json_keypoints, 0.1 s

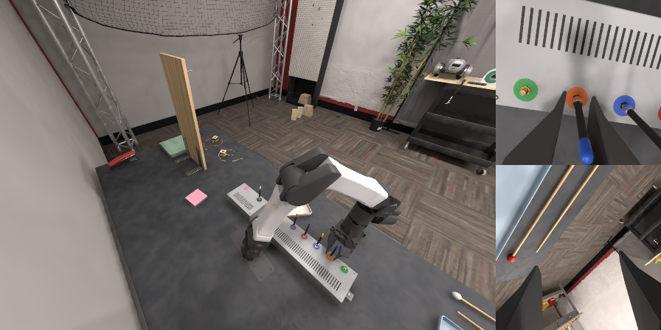R 363 -298 176, 74 4 -67, 37 81 46, 75. L 255 117 66, -27 -2 -96, -12 99 1, 24. Camera -112 70 656, 44 63 -64, 82 -57 0
{"right": {"points": [274.5, -303.4, 256.7, 345.7, -336.7, 154.2, 381.1, -260.2, 198.0]}, "left": {"points": [287.2, 119.2, 181.3, 252.5, 138.5, 66.0, 257.8, 95.0, 65.5]}}

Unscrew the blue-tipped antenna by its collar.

{"right": {"points": [274.5, -303.4, 256.6, 345.6, -336.8, 154.2, 381.1, -260.3, 198.0]}, "left": {"points": [286.8, 103.9, 178.6, 259.3, 134.1, 63.7, 250.6, 91.2, 62.8]}}
